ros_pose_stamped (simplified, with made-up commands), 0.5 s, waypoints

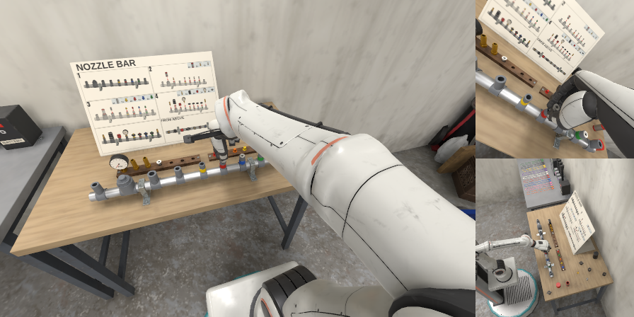R 518 47 122, 5 -3 -100, 100 0 5, 3, tips 21 54 176, 33 78 178, 8 78 178, -14 59 85, -31 57 77. Base. Camera 19 134 597, 69 -20 -70, -28 -96 0
pose: {position: {x: 0.5176, y: 0.0467, z: 0.1219}, orientation: {x: 0.708, y: 0.706, z: 0.005, w: 0.028}}
gripper: {position: 0.0027}
thumb: {thumb_x: 0.0215, thumb_y: 0.0542, thumb_z: 0.1759}
index: {index_x: 0.0335, index_y: 0.0783, index_z: 0.1781}
middle: {middle_x: 0.0084, middle_y: 0.0782, middle_z: 0.1778}
ring: {ring_x: -0.0140, ring_y: 0.0589, ring_z: 0.0851}
little: {little_x: -0.0305, little_y: 0.0574, little_z: 0.0771}
base: {forward: 0.0000, left: 0.0000, turn_left: 0.000}

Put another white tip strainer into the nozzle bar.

pose: {position: {x: 0.5177, y: 0.0470, z: 0.1176}, orientation: {x: 0.708, y: 0.706, z: 0.005, w: 0.027}}
gripper: {position: 0.0000}
thumb: {thumb_x: 0.0216, thumb_y: 0.0576, thumb_z: 0.1750}
index: {index_x: 0.0330, index_y: 0.0767, index_z: 0.1776}
middle: {middle_x: 0.0084, middle_y: 0.0773, middle_z: 0.1775}
ring: {ring_x: -0.0141, ring_y: 0.0589, ring_z: 0.0849}
little: {little_x: -0.0300, little_y: 0.0572, little_z: 0.0770}
base: {forward: 0.0001, left: -0.0001, turn_left: 0.000}
